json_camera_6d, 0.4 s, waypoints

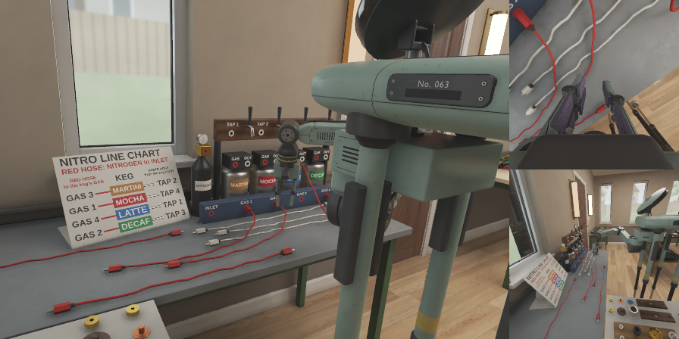R 106 107 1157, -2 92 38, 98 9 -16, 29. Base. Camera 1271, 5 -97 -25
{"arm": {"position": [0.106, 0.107, 1.157], "rotation": [0.180, -0.371, 0.911, 0.983, 0.089, -0.158], "gripper": 0.029}, "base": [0.000, 0.000, 0.000]}

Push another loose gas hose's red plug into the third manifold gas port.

{"arm": {"position": [0.107, 0.107, 1.158], "rotation": [0.180, -0.371, 0.911, 0.983, 0.090, -0.158], "gripper": 0.029}, "base": [-0.010, 0.060, 0.000]}
